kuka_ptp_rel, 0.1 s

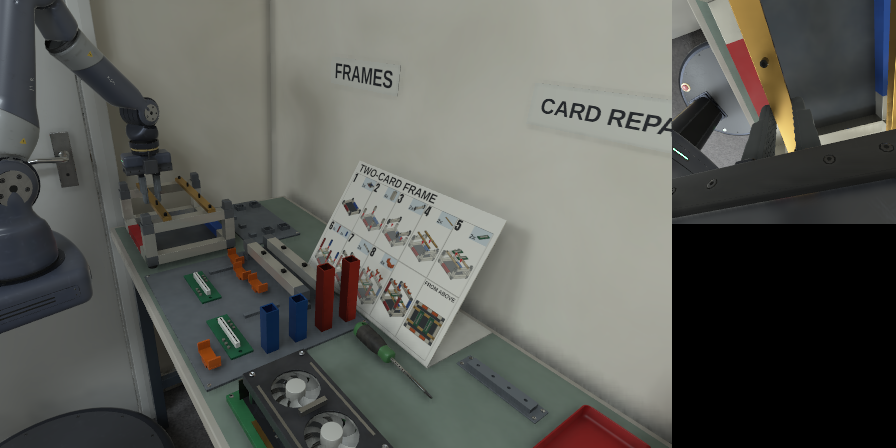R joints -18 25 109 -1 45 -60, 390 106 125, 0 -1 -100, 98 -21 0, 19. Torso joints 516. Base. Camera -62 -953 547, 68 61 -41, 68 -73 5

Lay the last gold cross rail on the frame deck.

PTP_REL {A1 0.01, A2 -0.14, A3 -0.04, A4 0.01, A5 0.17, A6 0.00}
GRIP(31.3)
